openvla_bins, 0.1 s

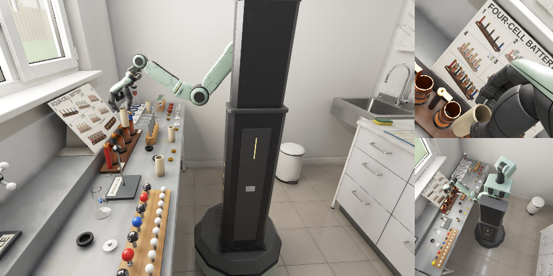R -452 -160 1163, 0 90 44, -97 11 -21, 31, tips 19 29 149, 31 79 150, 8 81 150, -13 51 68. Base. Camera 627, 1 -90 -44

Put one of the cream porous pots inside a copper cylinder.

120 133 120 128 128 128 37 128 128 128 128 128 128 128 128 128 128 128 128 128 128 128
